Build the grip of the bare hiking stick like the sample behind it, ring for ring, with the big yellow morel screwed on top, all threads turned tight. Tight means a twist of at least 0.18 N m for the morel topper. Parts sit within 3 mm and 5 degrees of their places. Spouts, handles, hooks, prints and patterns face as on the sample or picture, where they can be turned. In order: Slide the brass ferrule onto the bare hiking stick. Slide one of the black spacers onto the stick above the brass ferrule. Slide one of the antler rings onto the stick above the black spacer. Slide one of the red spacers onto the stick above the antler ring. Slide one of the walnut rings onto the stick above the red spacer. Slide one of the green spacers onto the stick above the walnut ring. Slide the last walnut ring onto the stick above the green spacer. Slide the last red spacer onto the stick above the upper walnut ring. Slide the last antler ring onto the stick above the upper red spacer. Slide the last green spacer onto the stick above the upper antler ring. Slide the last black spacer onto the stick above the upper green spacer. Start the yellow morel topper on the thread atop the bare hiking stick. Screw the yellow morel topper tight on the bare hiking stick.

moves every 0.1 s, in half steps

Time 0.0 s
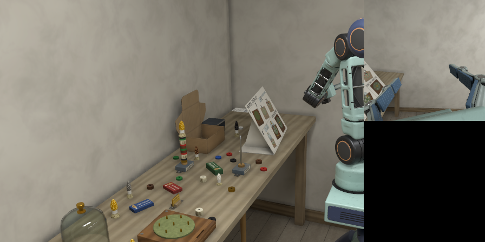C519 R667628730556507583578463450138e641562610

R500500500500500500460
R489500494500500500460
R473500486500500500460
R449500473500500500460
R429500463500500500460
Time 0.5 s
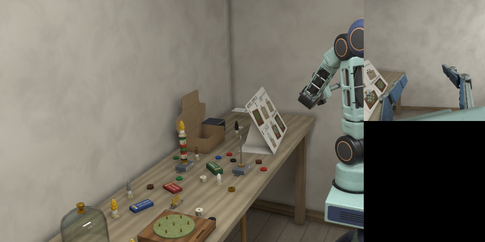C519 R660628726556507583578463450101e640562609

R414498457500500500460
R405498452500500500465
R405500452
R409500454
R425500463
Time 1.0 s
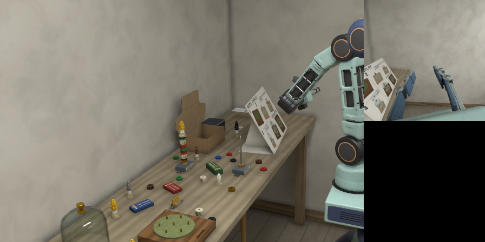C519 R635628713556507583578463451058e637562607

R446500474
R469500486
R485500494
R498500499
hold
hold
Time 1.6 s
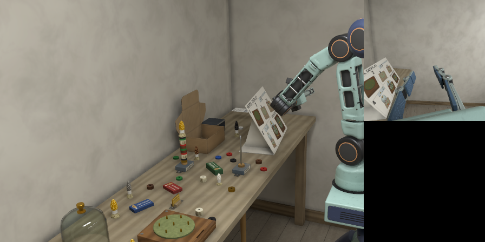C519 R629628710556507583578463450058e635562608

R497502501
R486510504498498499500
R467524507495492497500
R443542509492486498500
R424562507488482498500e471512541
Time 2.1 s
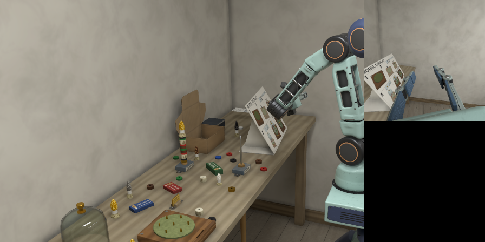C519 R620635712550510586581460458058e631563611

R408582503483478498500e467516555
R396600500479474500500e461522561
R382618488475470505500e458528566
R374632472469470506500e461536574
R374638456466470509500e463542578
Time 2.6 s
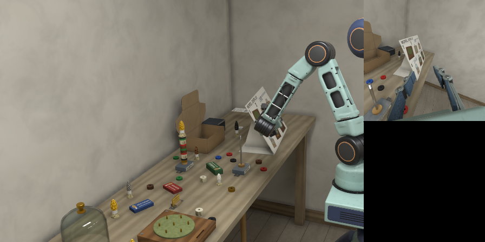C519 R593662709530528591588455485058e620570629

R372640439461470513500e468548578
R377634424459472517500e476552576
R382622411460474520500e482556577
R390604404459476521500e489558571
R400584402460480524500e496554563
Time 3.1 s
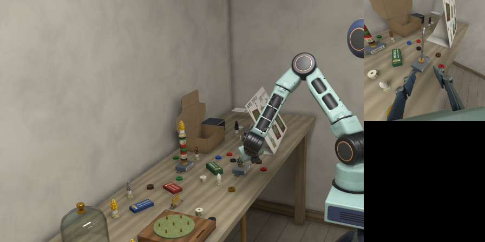C519 R558698685499564577594473523058e612586650

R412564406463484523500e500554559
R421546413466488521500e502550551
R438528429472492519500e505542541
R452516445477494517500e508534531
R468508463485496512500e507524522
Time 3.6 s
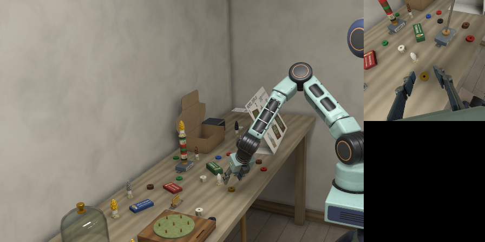C519 R540708666481580557594497535058e612598663

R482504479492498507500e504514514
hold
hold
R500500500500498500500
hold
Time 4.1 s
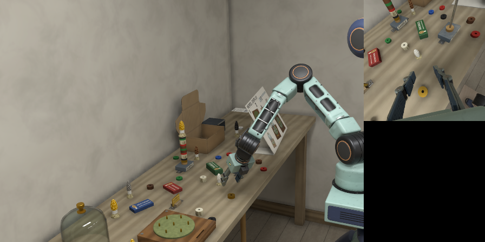C519 R538708664479581555593500536058e613600664

hold
R499490488
R500478475
R501472464
R500470457
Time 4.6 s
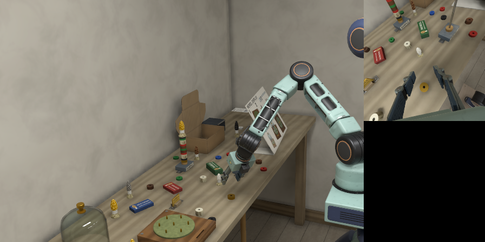C519 R538703658479581555593500536058e612597662

R500478453e487488482
R500488453e482496486
R500506466498500499500e479506493
R497520480e478512500
R496524495e482516504
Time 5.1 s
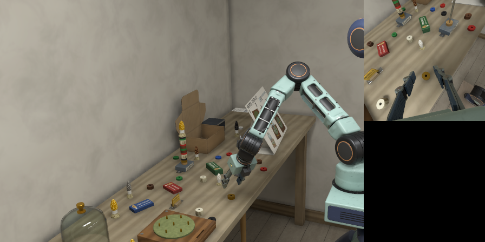C519 R538704649479581555593500536058e607596659

R497518501
R501510503
hold
hold
hold
R497514501500500500490
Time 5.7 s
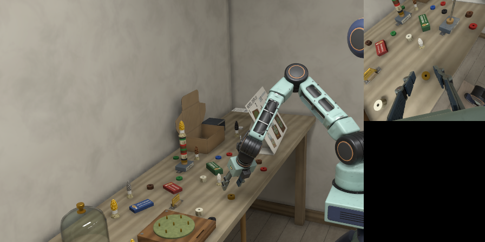C519 R538706649479581555593500536058e606598659

R496528503
R496540503
R497542501e478534511
R497536501
R499526502
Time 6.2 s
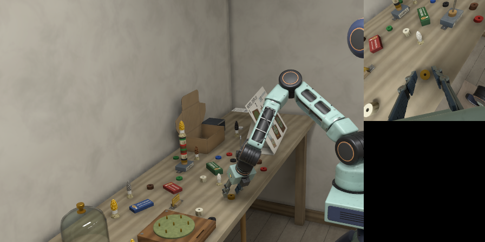C519 R537715650479581555593500536048e601605661

hold
R500504500
R500500500
R500500500500500500471
hold
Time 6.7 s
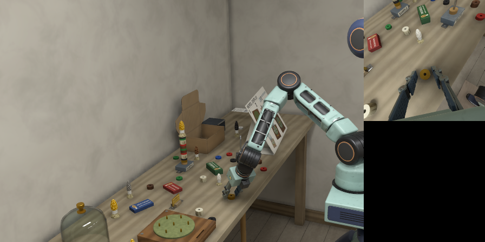C519 R537717650479581555593500536046e600606661

hold
hold
hold
hold
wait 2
R500480500
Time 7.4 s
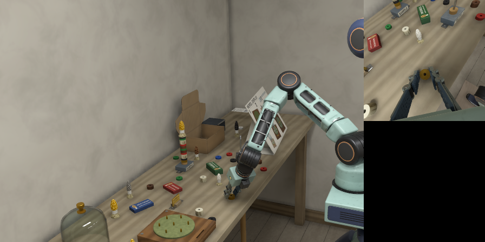C519 R537716650479581555593500536031e600606661

R504456502
R508432511e545454492
R511416526e565446493
R515410549e582442494
R515416567500498500500e589450495
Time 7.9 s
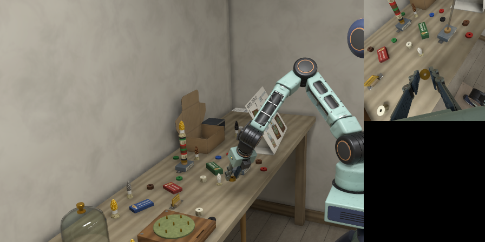C519 R540696658479581554593500536031e614593659

R515426583503494499500e593462499
R514434589503492499500e590472500
R514436593502490501500e589480499
R514440593500490500500e580490502
R517446600e568498504
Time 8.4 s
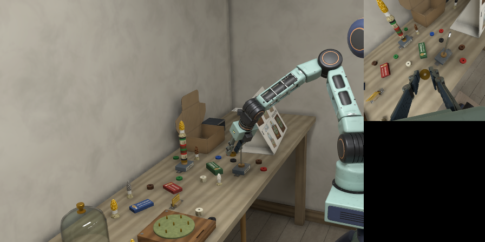C519 R544678682475581552590500544031e639586660

R521454602502498501500e560504507
R527458603e555508507
R530460602e548512507
R532464598e541514508
R529468590e533516511
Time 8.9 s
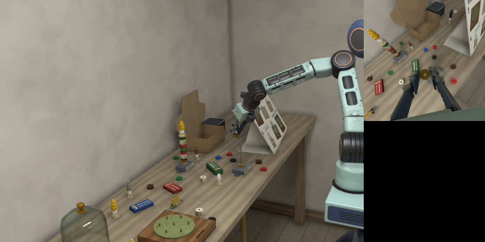C519 R552667710474581552590500544031e653589662

R524478574
R518488555
R510498532
R505502516
R501502507
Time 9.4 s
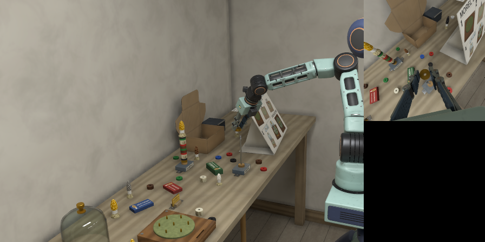C519 R555666721474581553590500544031e657592664

hold
hold
R501500498
hold
hold
R503502490
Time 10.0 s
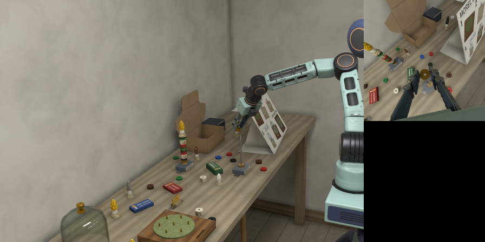C519 R555666720474581553590500544031e657592664

R507504483
R509506480
R509512480
R506514485
R504514493
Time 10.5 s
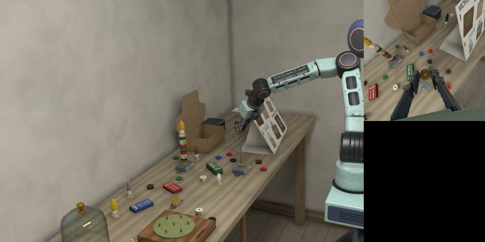C519 R557668716474581553590500544031e659590662

R501512498e501508507
R500510500
R500512500
R501512498
R500508500
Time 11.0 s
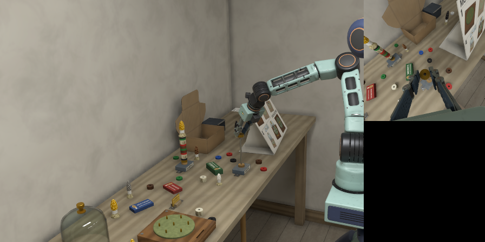C519 R557672716474581553590500544031e659591663

R500502500
hold
hold
R500514500
R500532500
R500552500e492520519
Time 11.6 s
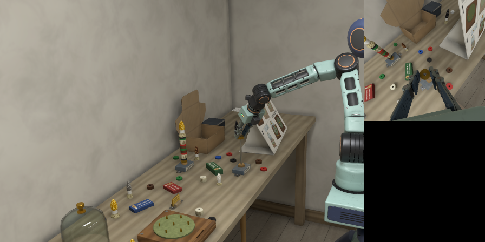C519 R557675716474581553590500544031e658592664

R500564500e490526524
R498574499e486530527
R498576499e486534527
R500578500e485538528
R498574499e485538528
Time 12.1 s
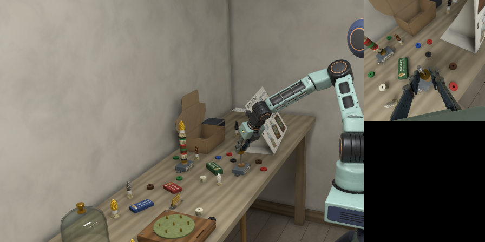C519 R557695716474581553590500544031e655601671

R499566497e487536525
R499554497e490532519
R498538499
R498526499500500500512
R498512499
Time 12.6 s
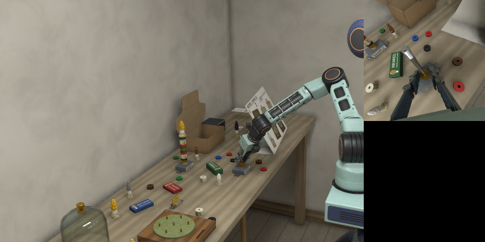C519 R557708716474581553590500544032e652609676

hold
hold
hold
hold
R508486489
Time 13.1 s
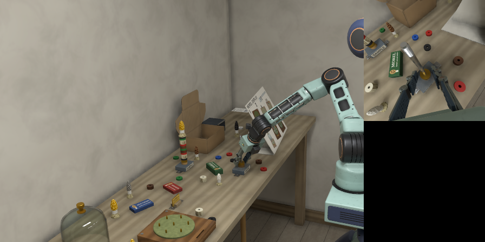C519 R557709715474581553590500544043e651609676

R515472476
R524450467500500500503e528458472
R530434464e539448460
R539418469e547436446
R541408479e551436437
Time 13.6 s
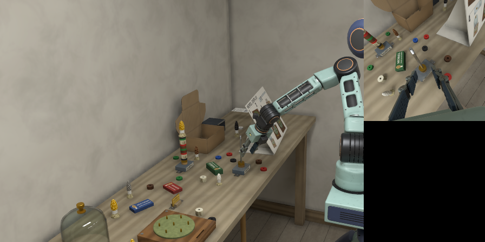C519 R565691707474581553590500544046e660597667

R542404493e554444436
R537406508e553458442
R527408526500492500500e552480457
R516418542502486501500e552502478
R503442563504480502500
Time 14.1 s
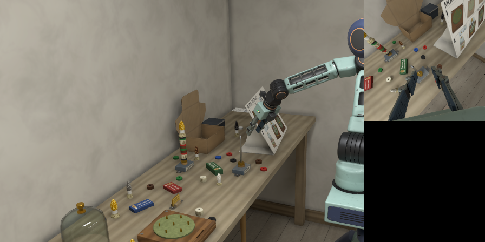C519 R572669711471580552587500549046e675588654

R488468579505474503500
R480498589506470506500
R475522591506470506500
R468548578506476506500e493574560
R460568563505484503500e479570557
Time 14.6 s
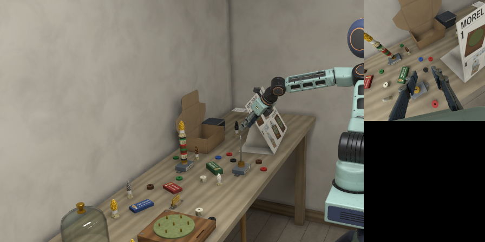C519 R566672735455577545571501570046e678604667

R459584544504492502500e468560548
R458594532e460550542
R458596523502500501500e457550538
R460596520e458552537
R467584514e464548529
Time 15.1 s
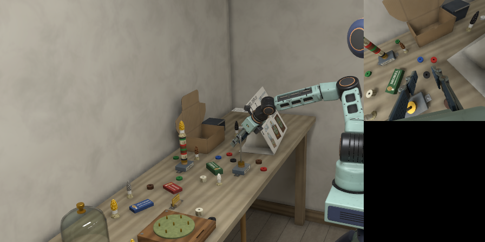C519 R555697743454576545569500572046e668619678

R476570512
R485550508
R490528506
R495514502
hold
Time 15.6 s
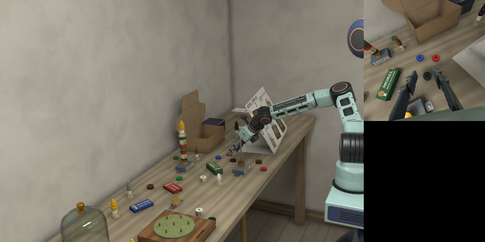C519 R552707745453576545570500572046e662626682

hold
hold
R499512502
R500528504
R500540504e498528508
R498542504e500534509
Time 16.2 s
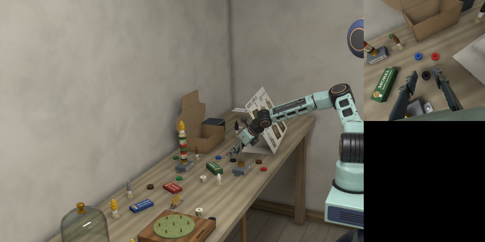C519 R552712745454576545570500572046e662629683

R498534504
R499524502
R500512500
hold
hold
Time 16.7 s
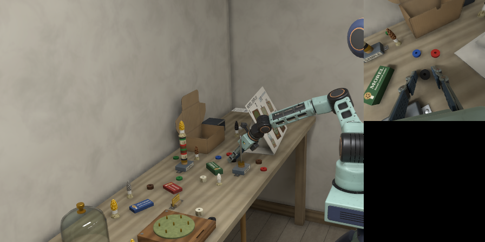C519 R552717746454576545570500572046e661633684

R500498500500500500473
hold
R500500500
hold
hold
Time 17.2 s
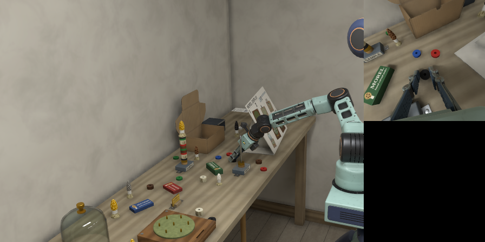C519 R552717746453576545570500572031e661633684

hold
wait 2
R503482499
R504460497
R507432495500502500500e514460487
R511414497500506500500e514450482
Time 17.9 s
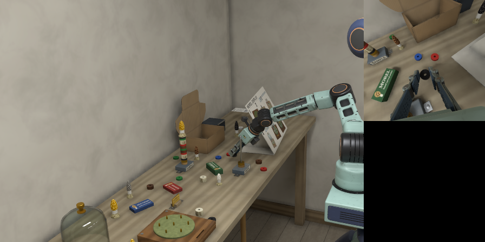C519 R553707745454576546571500571030e663628682

R513398498500510500500e511442479
R514394496500514500500e507436474
R514394496500516500500e502434471
R514392494500518500500e500436470
R515394490498520499500e496436469
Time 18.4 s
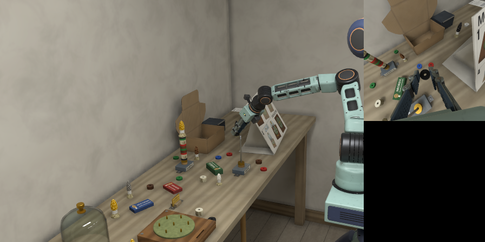C519 R557677744461576552580500560030e665611675

R510398481500520500500e491438466
R503416468500518500500e491444466
R500440457501514498500e489452469
R496462457501510498500
R494480460500508500500
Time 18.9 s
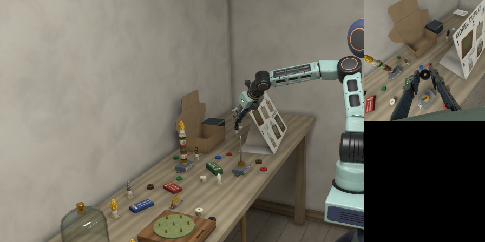C519 R557660734469576557588500548030e662596666

R491502457498508499500
R489518451498508499500
R489526451500506500500e488488493
R492526460e492496498
R495520475
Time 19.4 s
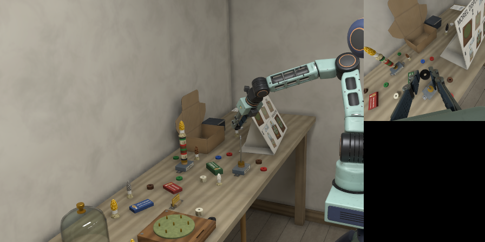C519 R555664723472576559590500544030e659592664

R498516487
hold
hold
R500500500
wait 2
R505502491
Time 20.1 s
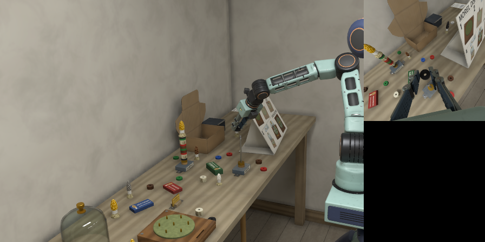C519 R555666721471576558590500544030e659592664

R510504481
R513508475
R511512474
R508512481
R505512491
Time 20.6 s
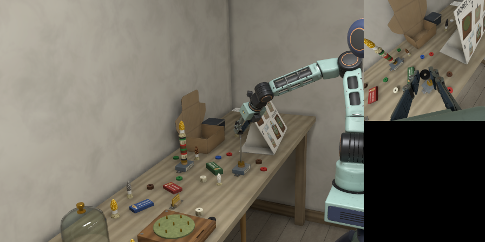C519 R557668716471576559590500544030e661590661

R502512496
R500512500
R500512500e500508509
R500512500e500510509
R500508500
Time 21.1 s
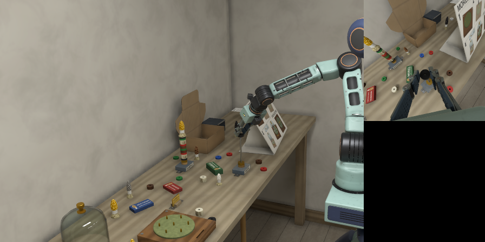C519 R558671715471576558590500544030e660591663

hold
hold
R500518500
R500540500
R498562499e487524525
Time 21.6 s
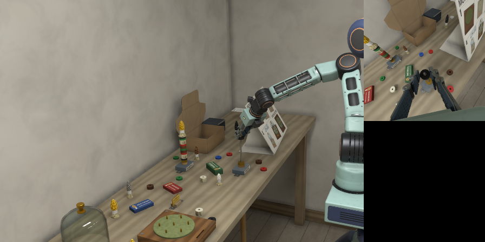C519 R558675715472576558590500544030e660593664

R500578500e485536533
R500586500e484544535
R500586500e484546535
R500578500e485546533
R500570500e487544529
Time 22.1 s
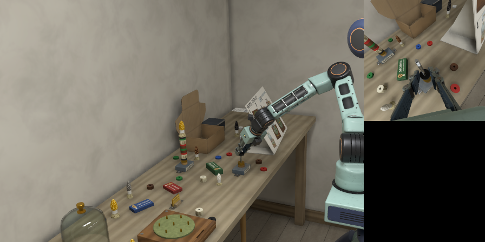C519 R558696715472576559590500544030e655604673

R500548500
R500530500500500500513
R501514498
hold
R500500500
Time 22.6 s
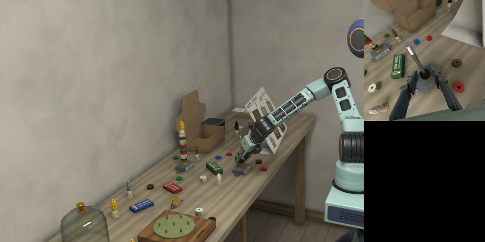C519 R558706715471576559590500544043e654609676

hold
hold
hold
R506488489500500500515
R510476476
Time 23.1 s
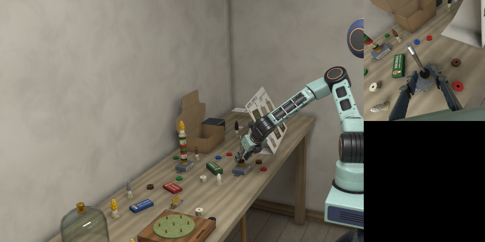C519 R558704714471576559590500544047e654608676

R511460458e513466480
R504454446e508462477
R489454440500496500500e497462476
R469464443498490499500e484472483
R445472446498482499500e471484491
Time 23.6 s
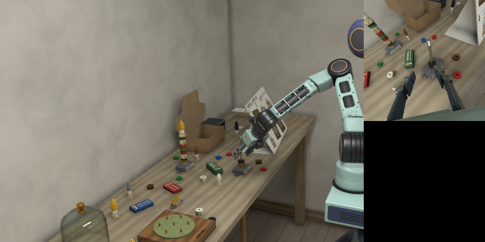C519 R556694701469576558588500547058e654599670

R427476450498474499500e464496499
R414490461500470500500e461510509
R407504476500466500500e457522518
R405514488498466499500e454534523
R404518494498466499500e453540525
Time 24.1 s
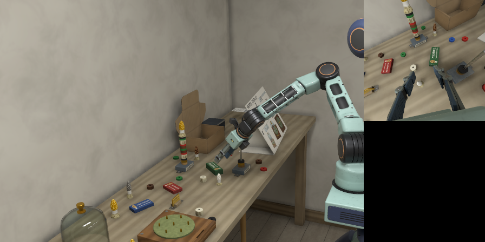C519 R530693691454577545570499572058e643602673

R404526501499468502500e448548525
R410530507499474502500e450548521
R432536509499484502500
R452538509502492501500
R473530508502496501500
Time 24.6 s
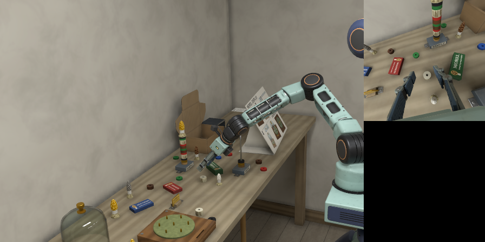C519 R511702693448577536556499583058e629613677

R489522508
R498512504
hold
hold
hold
R501514503499500502490
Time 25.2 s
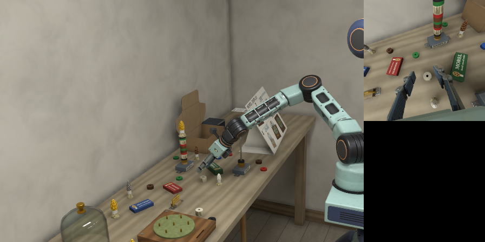C519 R510704694447577536556500583058e628616678

R500532504e499526511
R500546504e495536513
R498550504e489538512
R498542504
R499530502
